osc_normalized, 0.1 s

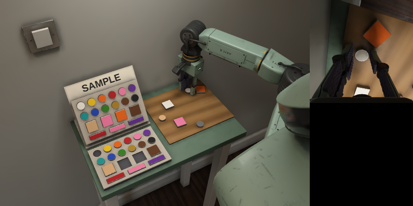R 748 -188 28, 0 0 -100, -98 -20 0, 33. Base. Camera 63 354 833, 61 -35 -72, -51 -86 -1

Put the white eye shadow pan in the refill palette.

[0.001, 0.002, -0.003, 0.000, 0.000, 0.000, 0.67, 0.000, 0.000, 0.000]
